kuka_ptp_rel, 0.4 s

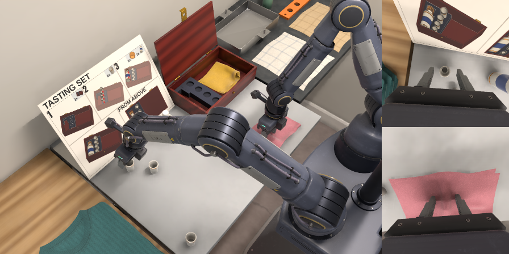R joints -32 44 -7 122 -30 27 57, 342 -53 13, 0 0 -100, -4 -100 0, 49. L joints 10 44 -7 76 -18 37 0, 620 357 69, 31 3 -95, 9 -100 0, 57. Torso joints 495. Base. Camera 23 764 1149, 39 -47 -80, -76 -64 1

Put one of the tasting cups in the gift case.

R: PTP_REL {A1 0.54, A2 0.06, A3 0.24, A4 -0.49, A5 0.13, A6 0.40, A7 -0.55}
R: GRIP(29.5)
